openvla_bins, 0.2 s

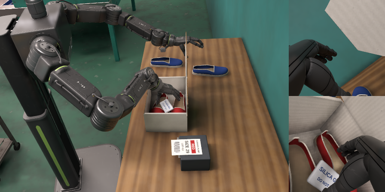R 108 18 1251, 10 77 64, 94 -28 19, 81, tips 13 -10 103, 18 89 104, 3 89 105, -11 90 102, -23 85 87. L 258 -232 1371, 70 63 33, -69 47 55, 81, tips 12 10 103, 18 -89 104, 3 -89 106, -11 -90 102, -23 -88 86. Base. Camera 895, -10 -76 -64

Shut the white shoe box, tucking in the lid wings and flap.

125 113 102 130 132 125 255 128 128 128 128 128 128 128 128 128 128 128 128 128 128 128 128 128 128 128 128 128 254 128 128 128 128 128 128 128 128 128 128 128 128 128 128 128 128 128 128
